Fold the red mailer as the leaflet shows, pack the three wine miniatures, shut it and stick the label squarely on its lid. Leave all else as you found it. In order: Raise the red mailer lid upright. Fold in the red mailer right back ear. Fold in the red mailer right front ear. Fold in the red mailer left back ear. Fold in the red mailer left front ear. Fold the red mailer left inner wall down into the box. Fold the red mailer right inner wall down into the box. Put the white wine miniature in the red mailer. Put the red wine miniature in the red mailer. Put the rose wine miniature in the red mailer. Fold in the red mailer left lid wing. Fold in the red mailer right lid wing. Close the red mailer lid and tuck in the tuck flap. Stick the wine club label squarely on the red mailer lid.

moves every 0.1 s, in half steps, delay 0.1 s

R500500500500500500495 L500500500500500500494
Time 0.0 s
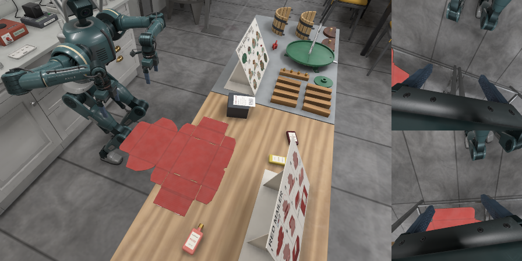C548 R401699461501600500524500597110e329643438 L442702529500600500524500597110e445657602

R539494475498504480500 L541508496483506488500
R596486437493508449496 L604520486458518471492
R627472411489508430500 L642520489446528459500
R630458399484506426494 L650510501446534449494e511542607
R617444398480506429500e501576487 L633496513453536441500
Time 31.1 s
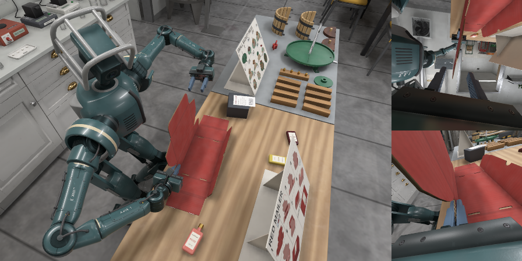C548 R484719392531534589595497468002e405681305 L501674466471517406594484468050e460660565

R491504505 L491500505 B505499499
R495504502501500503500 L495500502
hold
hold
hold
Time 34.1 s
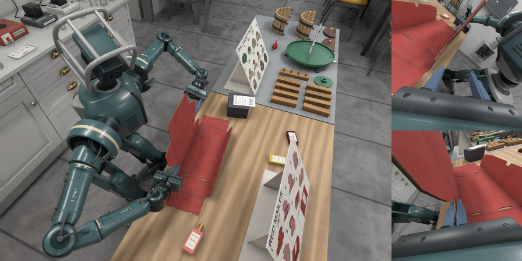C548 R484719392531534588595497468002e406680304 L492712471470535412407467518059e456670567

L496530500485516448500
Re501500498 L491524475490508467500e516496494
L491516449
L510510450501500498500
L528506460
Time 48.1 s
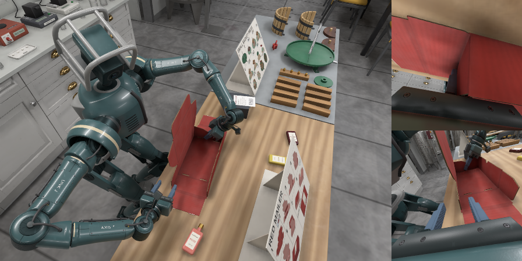C548 R475714367529534589595498470055e392660306 L515727442446583516470500404003e507651490

R438516528498500504500
R472516540
R509514550 L497506501
R536510537
R549508517
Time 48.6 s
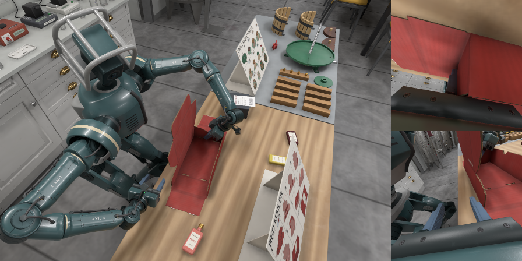C548 R463719378528536589595500470060e390656307 L515727442446583516470500404003e507651490

R558504503
R560502502
R561500515
R557500531500500500494
R548500545
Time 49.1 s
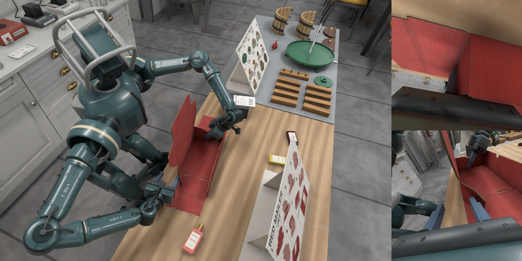C548 R478720381528536589595500470060e399671304 L514727442446583516471500404003e507651490

R536500552500498500486
R526500550
R516500544500500500482
R507500535
R499500528500500500481
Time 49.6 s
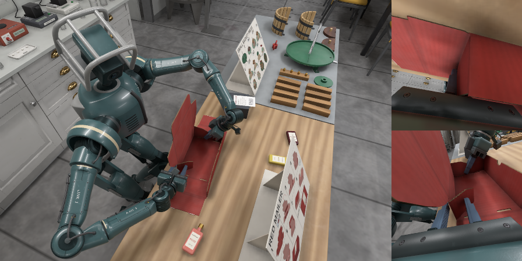C548 R487719394528536589595500470032e410685305 L515727442446583517470500405003e507651490

R494500519
R493500510
R496500505
hold
hold
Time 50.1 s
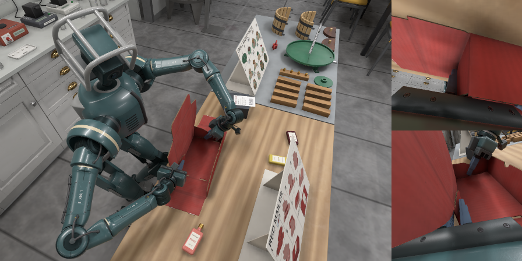C548 R486719399528536589595500470013e412687305 L515727442446583517470500405003e507651490

R500502500500500500509
hold
hold
hold
R501500498500500500515
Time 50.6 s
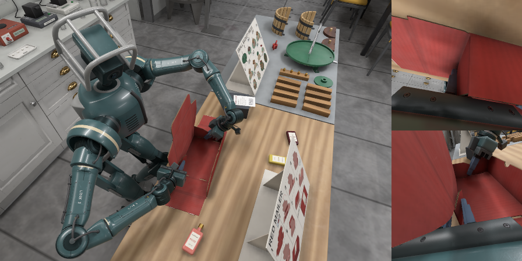C548 R486719399528536589595500470022e412687305 L515727442446583517470500405003e507651490

R504500484
R506500470500500500521
R500500454
R494500443498500499510
R502492440493500501500
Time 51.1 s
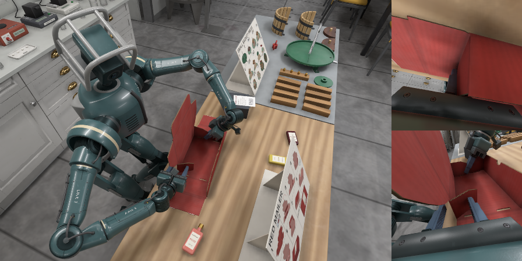C548 R486719391528536589595500470056e409684305 L515727442446583517470500405003e507651490

R519482441488500503500
R547470455477498508500
R569462471465498511500
R574460479453500515500e594520509
R568464479444502515500e610504516
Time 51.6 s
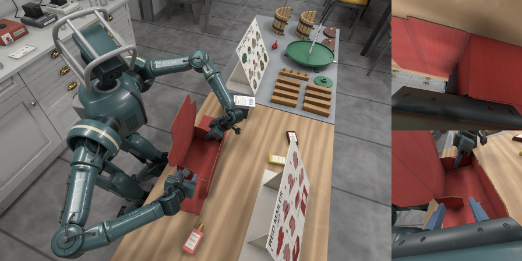C548 R495713379525552582596500471056e412682305 L514727442446583517470500405003e507651490

R572472470451502514500e609492520
R581482458463502510503e601494528
R587492450475500507500e581494528
R588500446485500505503e572494531
R578516449490500502500
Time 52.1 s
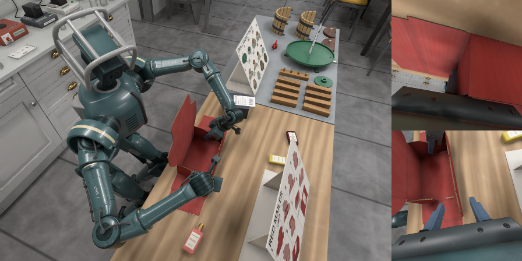C548 R518706368517582554595500470059e440681311 L514727442446583517470500405003e507651490

R563534459493500501500
R529556478
R492570494498500499500
R461556510
R445530522
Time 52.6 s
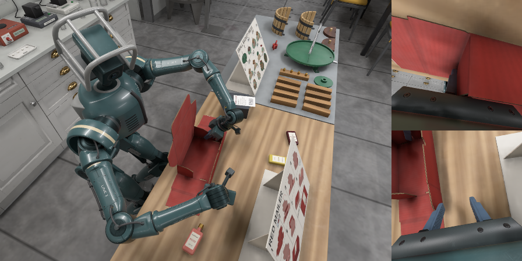C548 R526719361515585550595500470059e447684315 L514727442446583516470500405003e507651490

R449510539
R459504554500500500497
R476502566
R493502569502500501486
R504500562
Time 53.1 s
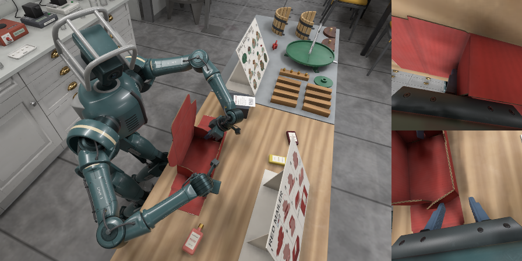C548 R516721375516585550595500470052e441686312 L514727442446583517470500405003e507651490

R511500555500500500480
R516500539
R517500527500500500479
R516502518
R513502510
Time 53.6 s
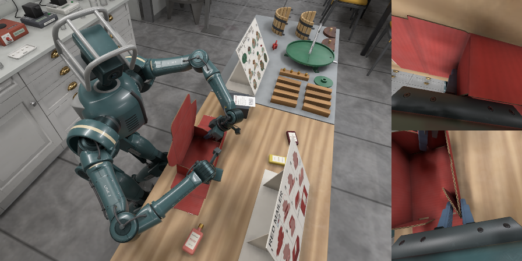C548 R519721386516585550595500470015e449688317 L514727442446583517470500405003e507651490

hold
R502500501500500500509
hold
hold
hold
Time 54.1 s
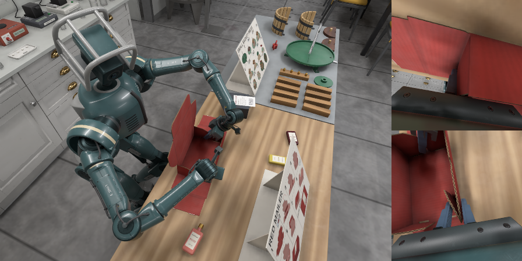C548 R520721387516585550595500470022e451688318 L514727442446583516470500404003e507651490

R502500496502500501515
R495494487
R484484476500500500521
R478470465
R478454454500500500503
